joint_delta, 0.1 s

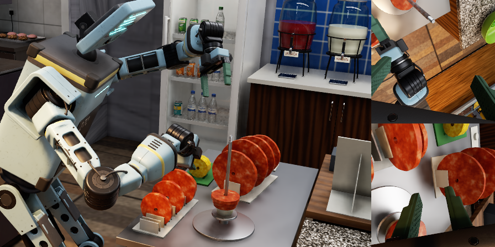R joints 74 36 -51 109 78 -64 69, 507 -49 219, 19 72 -67, 15 65 75, 32. L joints 129 14 -70 73 -78 81 -75, 565 -41 489, 18 -54 -82, 60 -60 53, 110. Torso joints 423. Base. Camera 641 -1656 869, -10 95 -30, 99 12 5

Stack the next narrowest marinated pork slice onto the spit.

R608394417495438340654500 L500501500501500500500500 B500500500
